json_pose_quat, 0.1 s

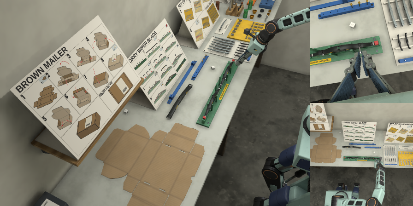R 453 -394 933, 46 -2 -89, 6 -100 5, 7. Base. Camera 257 858 1926, 35 -58 -73, -89 -45 -7
{"arm": {"position": [0.453, -0.394, 0.933], "rotation": [0.016, 0.971, 0.032, 0.237], "gripper": 0.007}, "base": [0.000, 0.000, 0.000]}

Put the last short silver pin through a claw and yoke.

{"arm": {"position": [0.447, -0.395, 0.906], "rotation": [-0.001, 0.966, 0.004, 0.260], "gripper": 0.000}}
